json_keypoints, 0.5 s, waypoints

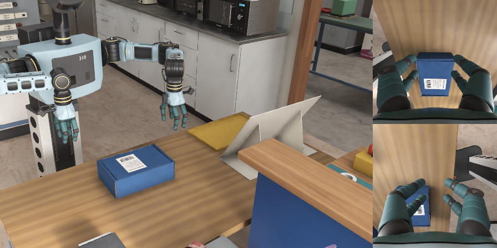R 343 -200 199, 0 0 -100, -97 25 0, 35, tips 19 -25 131, 19 25 131, -19 25 131, -19 -26 131. L 547 149 210, 0 0 -100, 97 -25 0, 69, tips 19 43 131, 19 -43 131, -19 -43 131, -19 43 131. Base. Camera 1469 -844 890, -58 67 -45, 75 67 3
{"right": {"points": [343.4, -199.9, 319.1, 369.6, -206.2, 199.0, 316.7, -192.8, 199.2], "thumb": [18.5, -25.4, 131.0], "index": [18.6, 25.4, 131.0], "middle": [-18.6, 25.3, 131.2], "ring": [-18.6, -25.7, 130.9]}, "left": {"points": [547.1, 148.7, 329.7, 590.2, 137.5, 209.7, 504.1, 160.0, 209.6], "thumb": [18.5, 42.7, 131.1], "index": [18.6, -42.6, 131.3], "middle": [-18.6, -42.7, 131.1], "ring": [-18.6, 42.7, 131.2]}, "base": [0.0, 0.0, 0.000]}

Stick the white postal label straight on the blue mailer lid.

{"done": true}
